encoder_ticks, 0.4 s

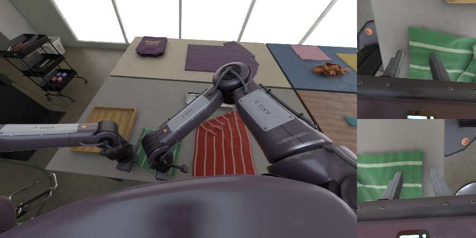R joints 87 -2 -117 113 -66 -14 130, 247 33 830, 0 0 -100, -95 30 0, 50. L joints 90 50 -124 127 -61 -20 55, 304 190 828, 0 0 -100, 95 -30 0, 47. Torso joints 756. Base. Head -8 56. Camera 126 -8 1454, 55 -8 -83, -14 -99 0
3032,2028,715,3337,1295,1890,3532,50,3068,2615,635,3495,1349,1818,2672,47,756,0,0,2048,1957,2686

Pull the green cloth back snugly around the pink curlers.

3005,2022,684,3299,1325,1872,3505,34,3034,2600,623,3452,1385,1802,2636,34,761,0,0,2048,1957,2686
